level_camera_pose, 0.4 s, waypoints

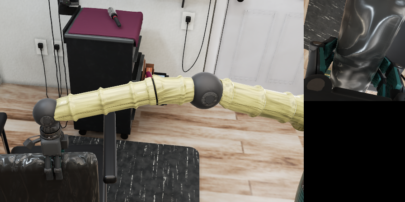R -270 891 817, 1 100 0, -10 0 99, 78. Camera 1700, 4 59 81, 100 -6 0
R433723454501600500490500599078

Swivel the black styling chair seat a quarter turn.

R435723455500600500484500599068
